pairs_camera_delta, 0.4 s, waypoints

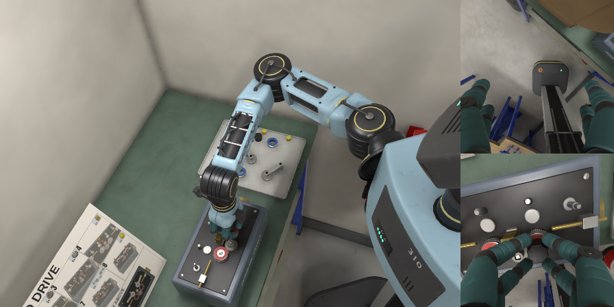R -1 189 1060, 10 57 82, 54 -72 44, 11, tips 18 -14 131, 19 14 131, -19 14 131, -19 -14 131. L 104 385 651, 10 57 82, -25 -78 57, 112, tips 19 66 131, 19 -66 131, -19 -66 131, -19 66 131. Base. Camera 1978, -10 -57 -82

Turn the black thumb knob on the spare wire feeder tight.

R: position x=+0 y=+0 z=+0 rotation rx=+0.0 ry=+0.0 rz=+0.0 grip=-11 thumb thumb_x=+0 thumb_y=+8 thumb_z=+0 index index_x=+0 index_y=-8 index_z=+0 middle middle_x=+0 middle_y=-8 middle_z=+0 ring ring_x=+0 ring_y=+8 ring_z=+0 | L: position x=+0 y=+0 z=+0 rotation rx=+0.0 ry=-0.1 rz=+0.0 | base forward=+0 left=+0 turn_left=+0.1
